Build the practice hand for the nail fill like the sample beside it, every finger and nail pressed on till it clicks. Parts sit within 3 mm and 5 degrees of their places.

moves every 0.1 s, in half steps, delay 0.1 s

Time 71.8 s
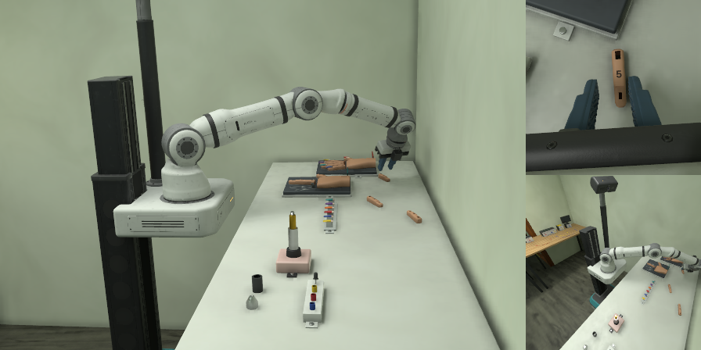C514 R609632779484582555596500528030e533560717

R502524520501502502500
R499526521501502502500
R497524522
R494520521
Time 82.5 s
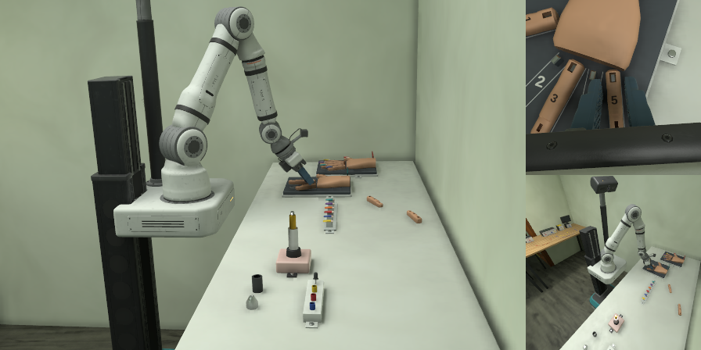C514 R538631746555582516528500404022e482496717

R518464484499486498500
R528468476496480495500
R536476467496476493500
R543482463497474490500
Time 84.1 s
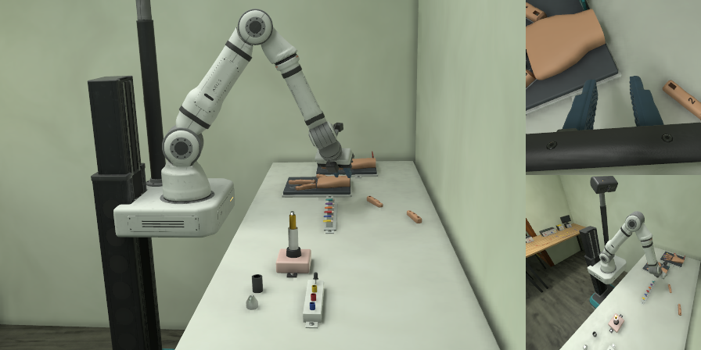C514 R565621723528570566592498462032e500500684

R532506470504462501500
R532506470504462501500
R534508470504462501500
R536508469506464500500
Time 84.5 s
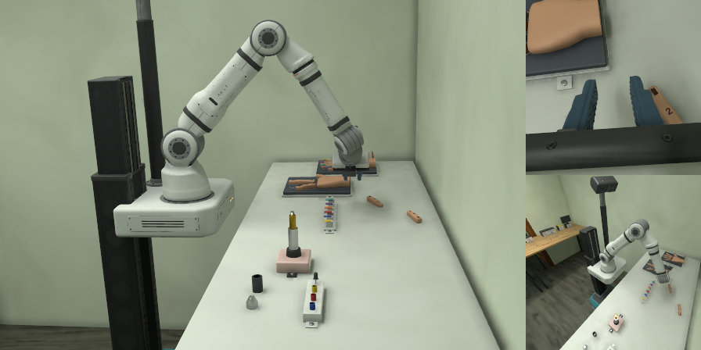C514 R572623717509568573599500488032e510509678

R536512469506464500500
R536512469506466500500
R534516470504468501500
R532516470504472501500
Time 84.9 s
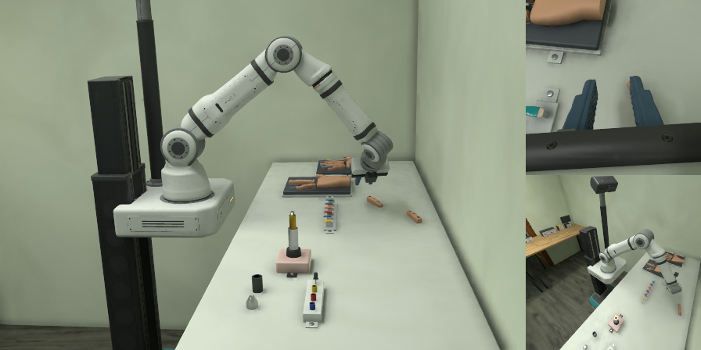C514 R580625710490564576599500513032e520521674

R529518474504476501500
R528518476504480501500
R525520479503484501500
R522518482502488499500
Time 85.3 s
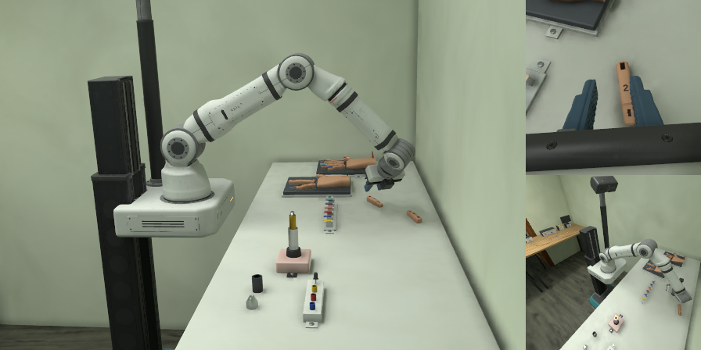C514 R586629705478562575596501528032e528533671

R515514487
R510510491500498500500
hold
R504502499
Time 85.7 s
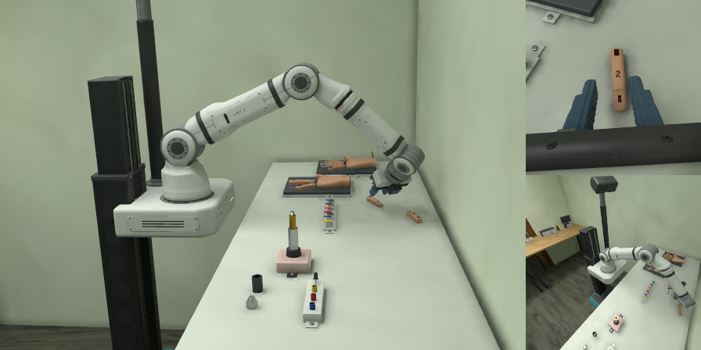C514 R588631703475562575595501531032e530537670

hold
R500500500
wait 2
R500504506502500499500
R499510515
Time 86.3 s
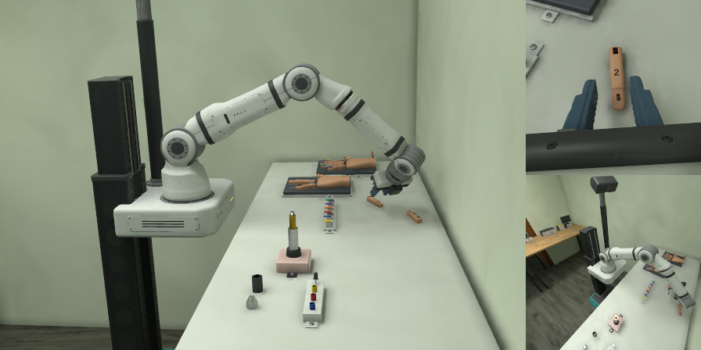C514 R588632703476562575595500531032e530538670

R497516522503500501500
R496518527
R494520527
R494520525
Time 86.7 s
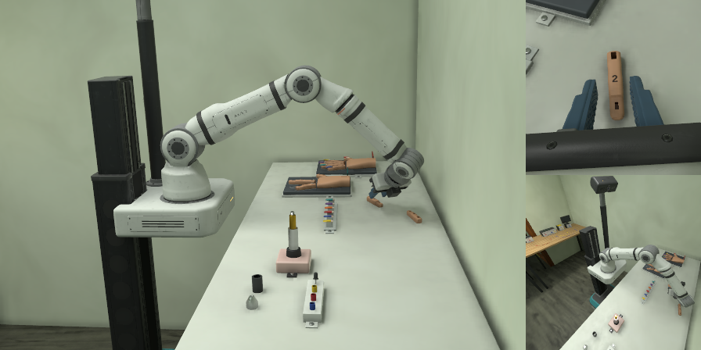C514 R588635707475561576595500531032e531540673

R492518521
R495514516
R495510512
R498506507
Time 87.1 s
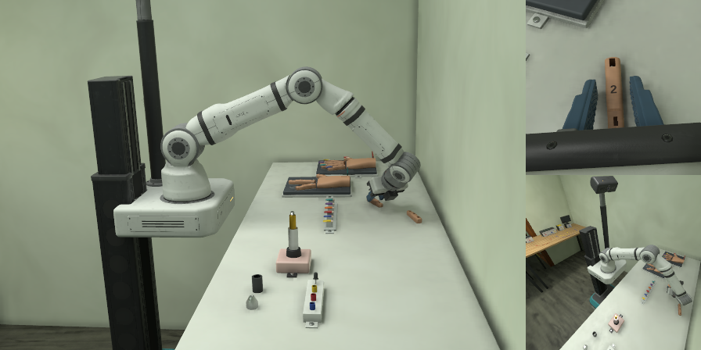C514 R587638711475561576595500531032e532541675

hold
hold
R500498500500502500468
hold
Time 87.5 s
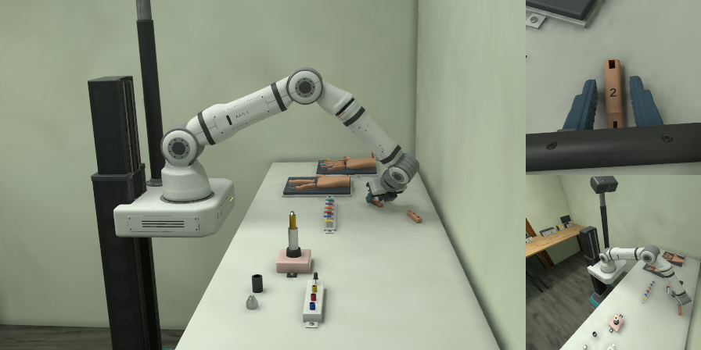C514 R586639712475561576595501531032e532541675

hold
hold
hold
hold
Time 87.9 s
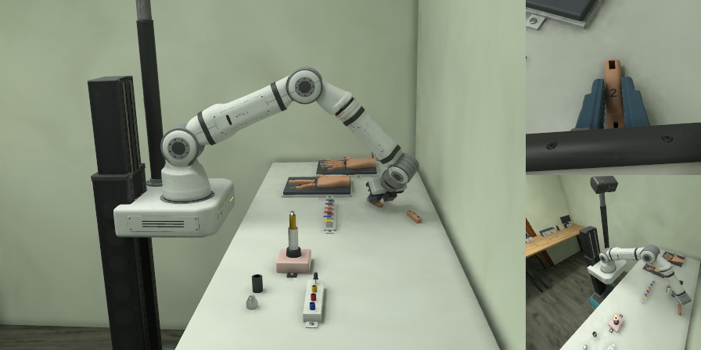C514 R586639712476561576595501530016e532540675

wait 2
R498492501
R498482501
R500468500
R500458500
R498444501
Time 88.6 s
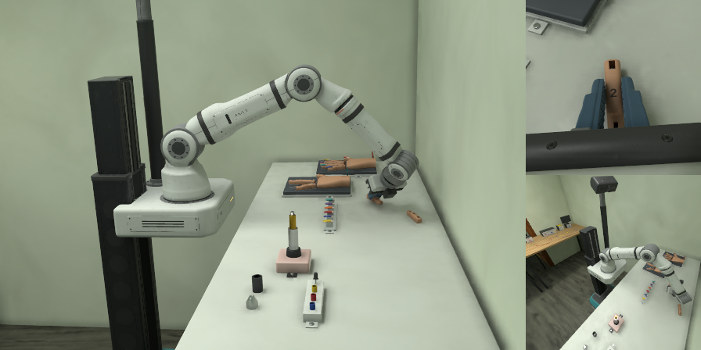C514 R586635712476561576595500530016e530537675

R496434501502502499500
R497420503500510500500
R497412503501522502500
R494408506500530500500
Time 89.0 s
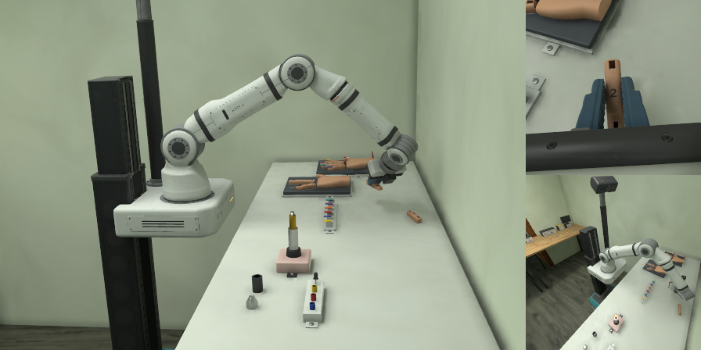C514 R586620713480561577597501525016e523525675

R490412508500536500500
R489418510501538497500
R487426513501538497500
R486434515503538495500
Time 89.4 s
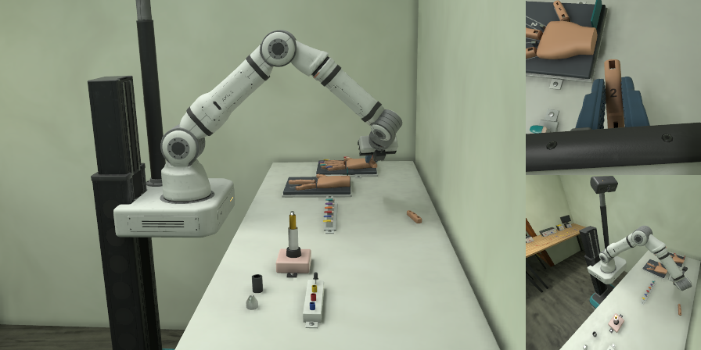C514 R584603714501560580600499500016e509508676

R485440518503538495500
R483444518504538494500
R480448521506538492500
R476456525506538492500
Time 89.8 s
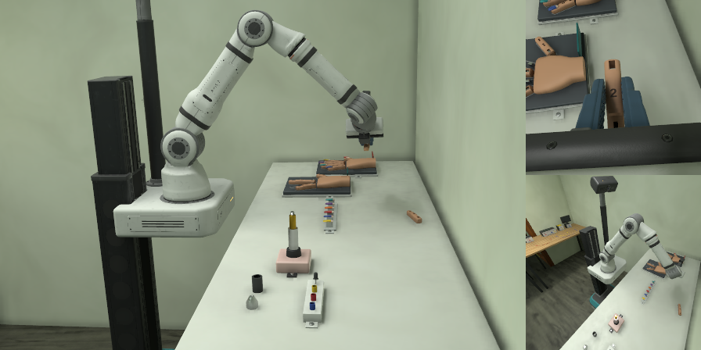C514 R581591718525558578596496472016e493496679

R474462530504538492500
R473470532504538492500
R469476533504538492500
R466486536503538495500
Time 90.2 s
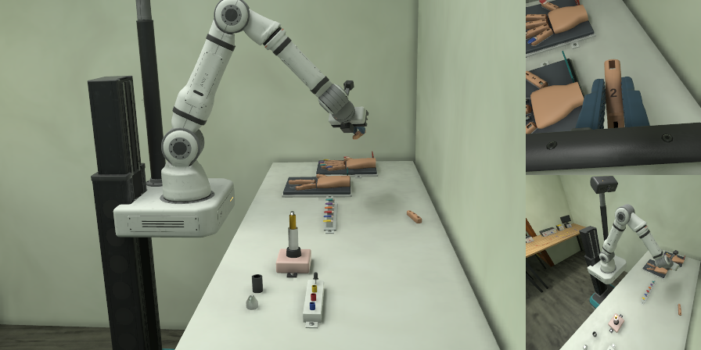C514 R576584724548554569584492447016e477488684

R464490539503538497500
R463496542502538499500
R461498542503538503500
R459498543504536507500
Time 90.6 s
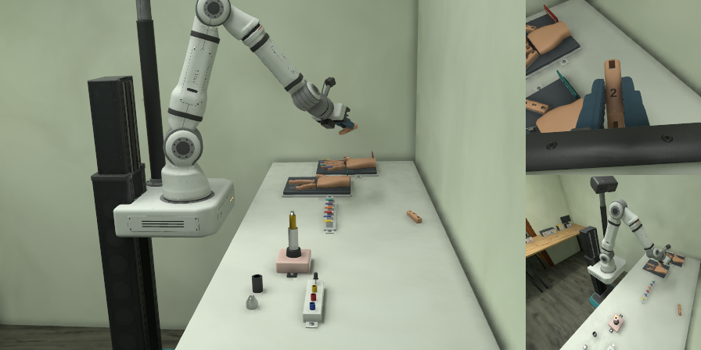C514 R569582731565552556569491428016e467484688

R458498545507534508500
R457500548509530508500
R455500548511526507500
R455498548513524506500
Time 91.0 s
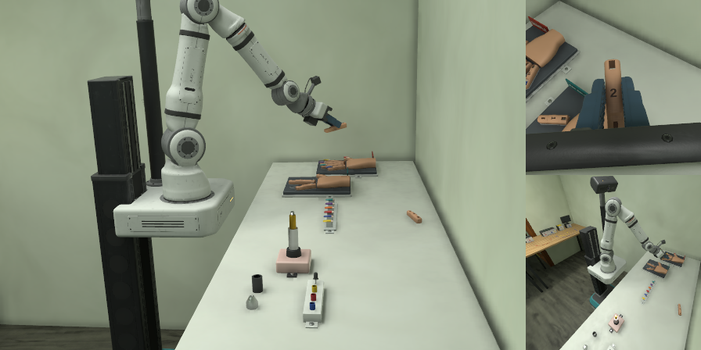C514 R559582741574554540548498413016e457482692

R455500548514526504500
R459502547513528502500
R460504547511532503500
R461510542509536503500
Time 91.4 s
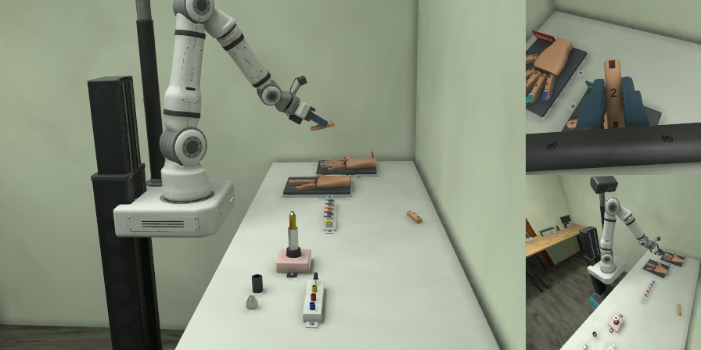C514 R550582751580553530531507405016e454482695

R461518540504538505500
R466528536500538506500
R469534533496540508500
R472540530494540508500
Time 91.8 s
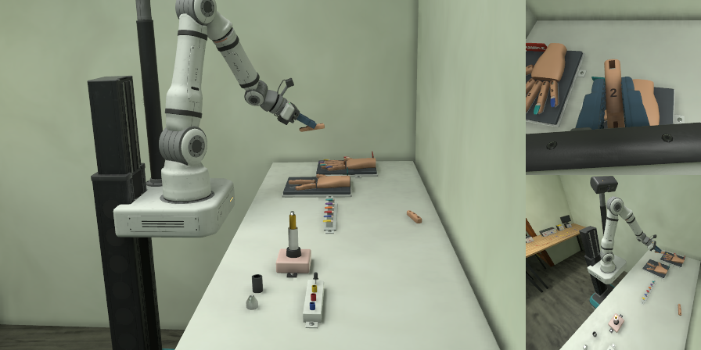C514 R542586759583555509505509401016e457485707

R473544528495538510500
R476550525495538510500
R480554521494538508500
R482562521494538508500
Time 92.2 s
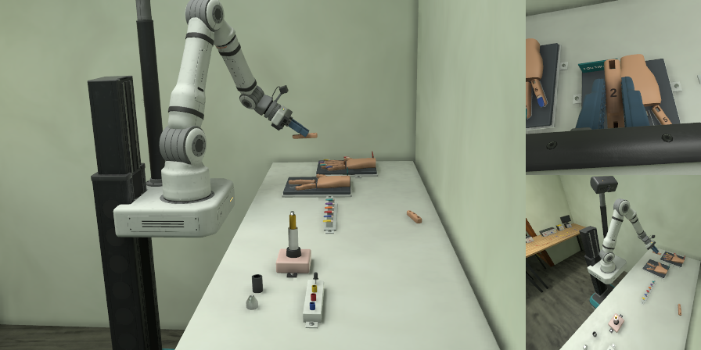C514 R537596765579559484477504403016e462491723

R483568518496536506500
R484574516497534503500
R486578515499528503500
R489574512501518502500
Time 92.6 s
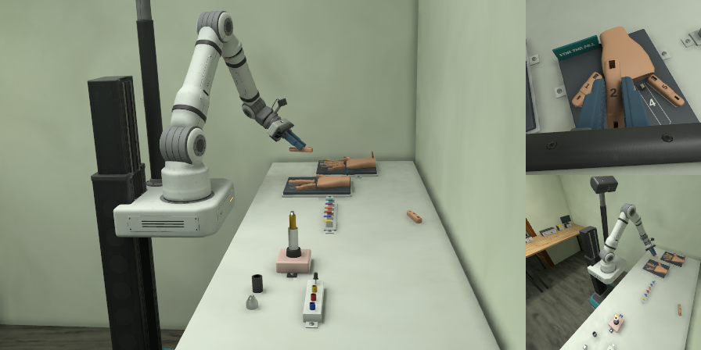C514 R533610768570561463453500412016e468502740

R492566509500510500500
R494554506
R496542506
R497528503
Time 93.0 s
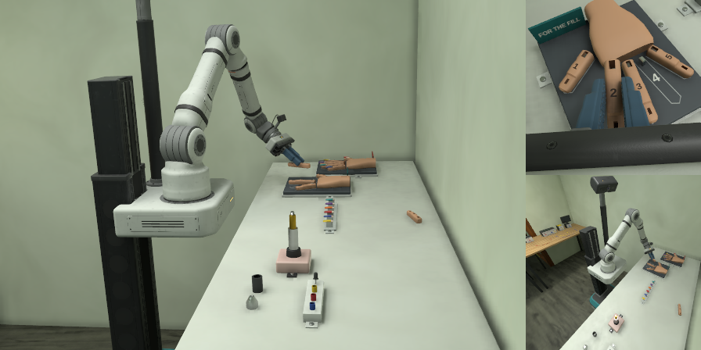C514 R532623770567561458447499415016e471510748

R498518501
R498512501
R498508501
hold
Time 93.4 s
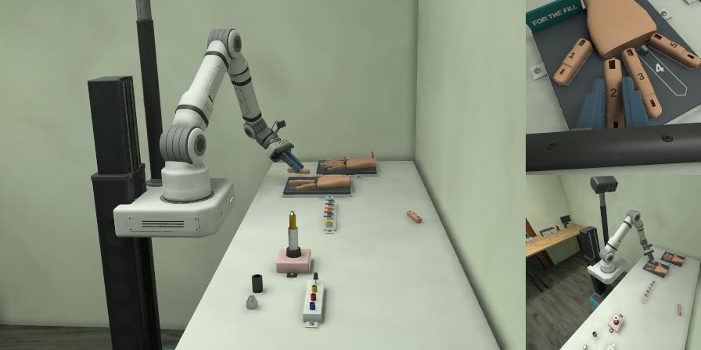C514 R531627770567561458447500415016e471512750

R500502500
hold
hold
hold
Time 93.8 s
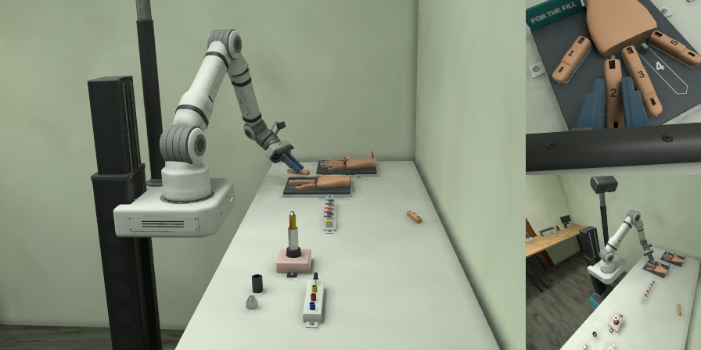C514 R531627771567561458447500415016e471512750

R507500496
R514502491
R519504487
R520506485
R519506487
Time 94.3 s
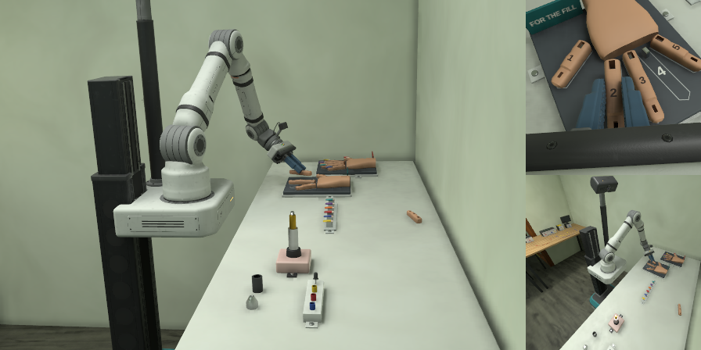C514 R534628769567561458448500415016e473512750

R516506491
R512508492
R506508494
R503508497
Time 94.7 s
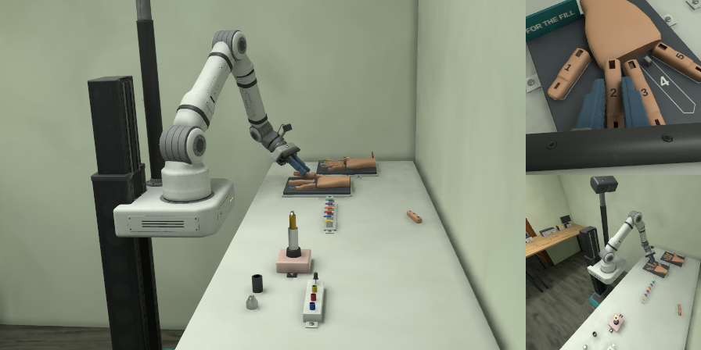C514 R537629767567561458447500415016e475513749

R500506500
R500508500
R500508500
R500510500
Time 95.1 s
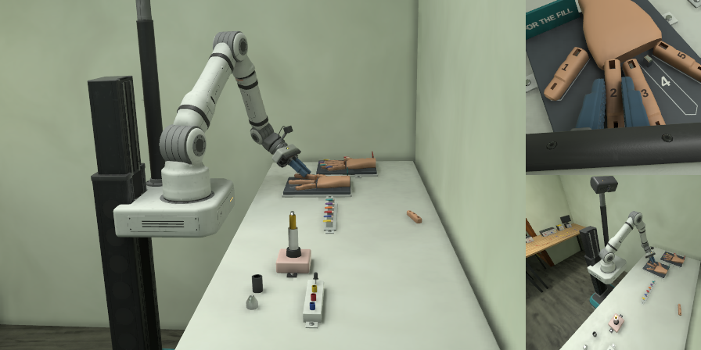C514 R537631766567561458447500415016e476515750

R500510500
R500512500
R500512500
R500514500
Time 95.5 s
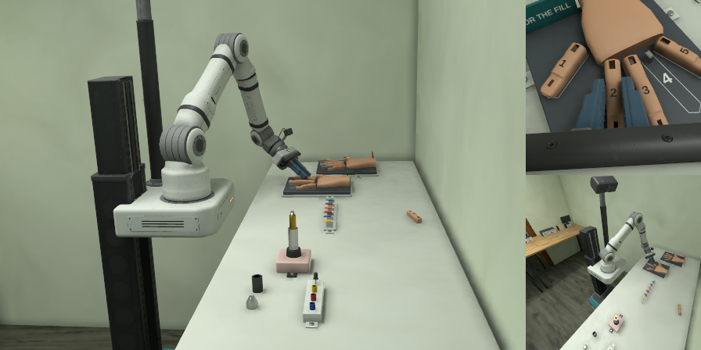C514 R538633766567561458447500415016e477516751

R500514500
R500520500
R500526500
R500530500
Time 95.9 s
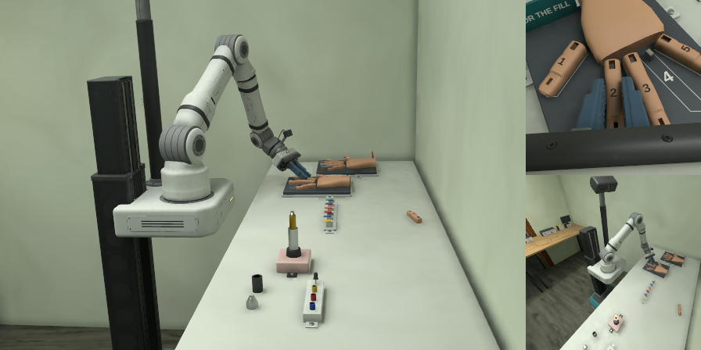C514 R538634767568559458447500415016e477517753

R500532500
R500530500
R502530499
hold
